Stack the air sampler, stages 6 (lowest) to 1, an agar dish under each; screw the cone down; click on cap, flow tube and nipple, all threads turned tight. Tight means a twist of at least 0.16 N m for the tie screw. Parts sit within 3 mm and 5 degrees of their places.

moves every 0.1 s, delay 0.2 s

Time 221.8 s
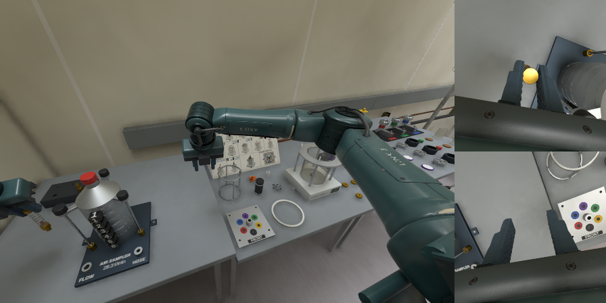C534 R483591361494594534598500518042e560541330 L372594320480590539589500545017e370529226

L538521475500505500500e498512489
L537528481500504499500e499512500
L534530486500504499500
L530529489500504500500
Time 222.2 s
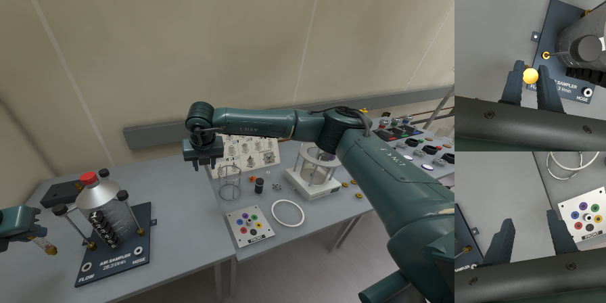C534 R483591361494594534598500518042e560541330 L387599307483590540592500539017e369534217

L523523492
L515515495500501499500
L507508498
hold
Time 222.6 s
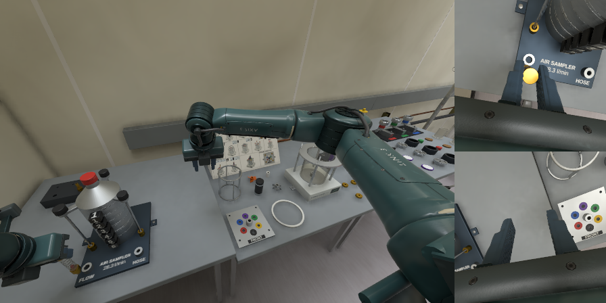C534 R483591360494594534598500518042e560541330 L400612302485590541594500534017e368537221

hold
L500499500
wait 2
L497500505500500501500
L494501511
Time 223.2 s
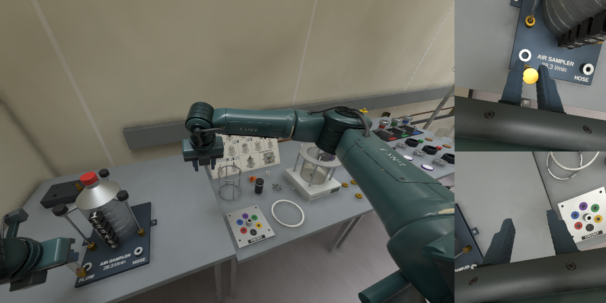C534 R483591360494594534598500518042e560541330 L401614302486590541594499534017e368538222

L493503514
L493505513
L495505507
L499505502
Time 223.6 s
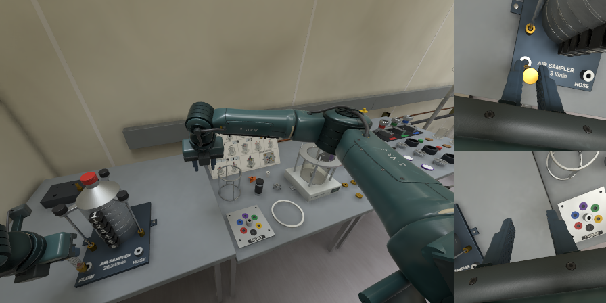C534 R483591360494594534598500518042e560541330 L399614305485590541594500534017e369538224

L500505500500500501500
L500504500
hold
hold
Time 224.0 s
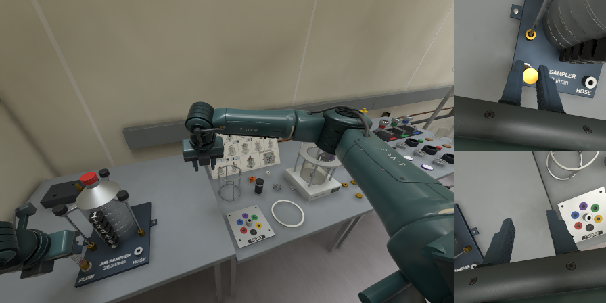C534 R483591361494594534598500518042e560541330 L398616308485590541594501534017e369539226

hold
L500503500
L500506500
L500508500
L500508500e500508501
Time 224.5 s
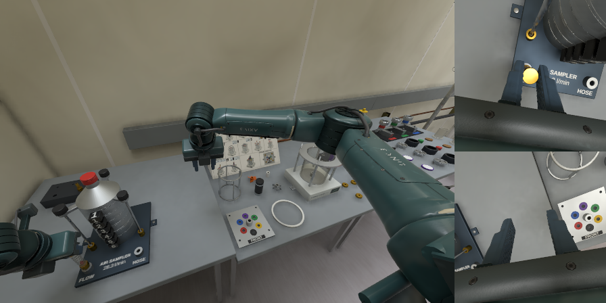C534 R483591361494594534598500518042e560541330 L398617307484590541594501534017e369539227

L499511500
L499514499499500499500
L499514499
hold
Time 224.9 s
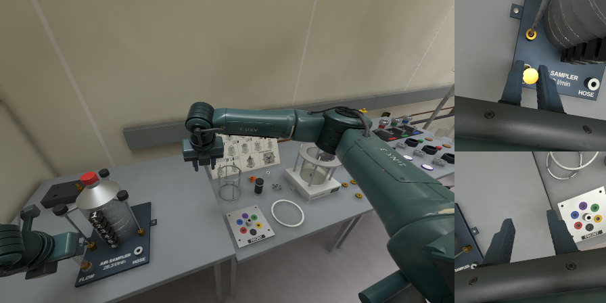C534 R483591361494594534598500518042e560541331 L398618308484589542594502534017e369541227

hold
L499511499
L499508499
L499506499
L499503500
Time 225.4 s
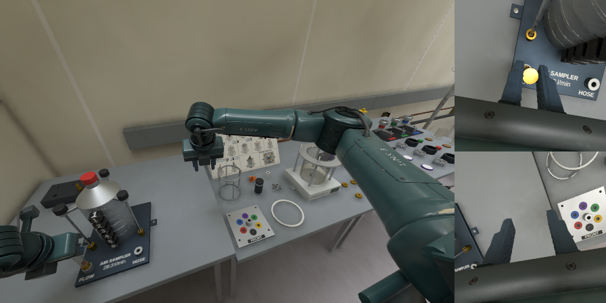C534 R483591361494594534598500518042e560541331 L398618308484589542594501534017e369541227

L500500500
L500498500
hold
hold
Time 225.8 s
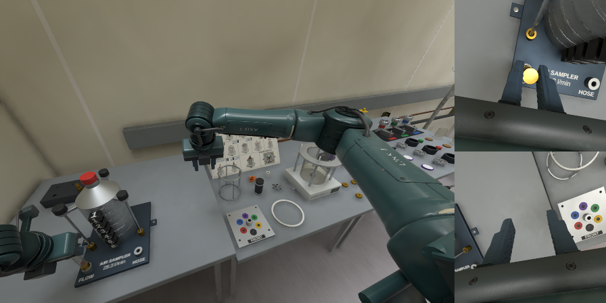C534 R483591360494594534598500518042e560541330 L398618307484590541594501534017e369541226

L500500500
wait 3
L500500500500500500519
hold
L500500499
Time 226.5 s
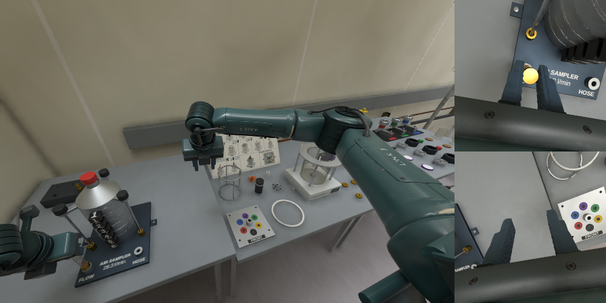C534 R483591361494594534598500518042e560541330 L398618308484590541594501534017e369541226

hold
hold
L500493500
L499484501
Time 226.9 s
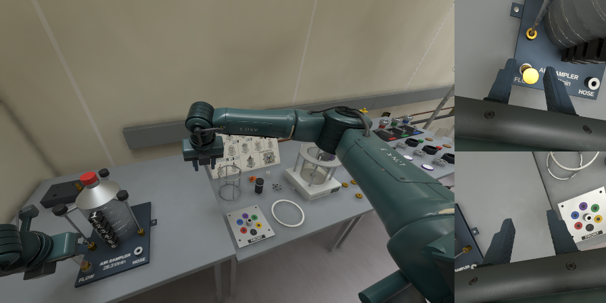C534 R483591361494594534598500518042e560541330 L398618307484590541594501534036e369541226

L495473501
L489465502
L476467503
L463474506501500500500
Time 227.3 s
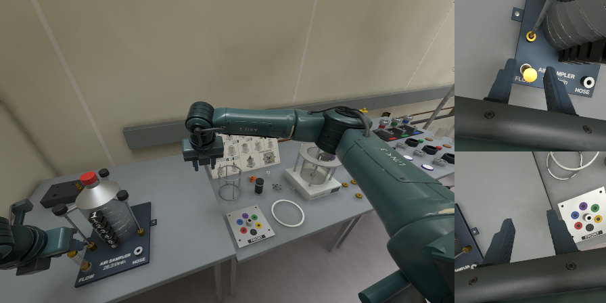C534 R483591360494594534598500518042e560541330 L397612308485590541594501534036e369539224

L457482513
L458488521501500500500e501493504
L464494531501500501500e502493519
L469497539501500501500e503496528
